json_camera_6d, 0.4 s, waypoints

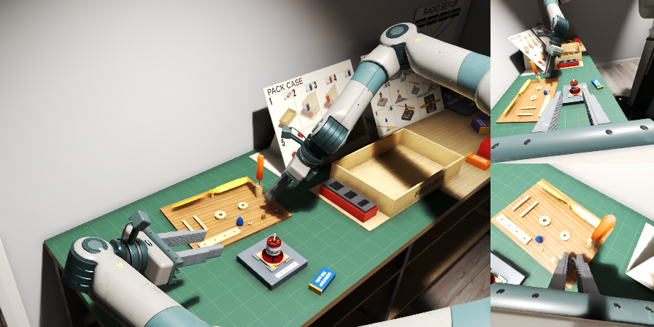R 72 83 1267, -50 59 64, 40 -49 77, 18. L -75 161 926, 68 -1 73, 66 44 -61, 45. Base. Camera 835, 5 -83 -56
{"right": {"position": [0.072, 0.083, 1.267], "rotation": [-0.764, -0.646, -0.010, 0.405, -0.491, 0.772], "gripper": 0.018}, "left": {"position": [-0.075, 0.161, 0.926], "rotation": [0.320, -0.898, -0.303, 0.659, 0.441, -0.609], "gripper": 0.045}, "base": [0.000, 0.000, 0.000]}

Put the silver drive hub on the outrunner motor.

{"right": {"position": [0.087, 0.121, 1.106], "rotation": [-0.828, -0.529, -0.186, 0.158, -0.539, 0.827], "gripper": 0.000}, "left": {"position": [-0.075, 0.161, 0.926], "rotation": [0.320, -0.898, -0.303, 0.659, 0.441, -0.609], "gripper": 0.045}, "base": [0.000, 0.000, 0.000]}
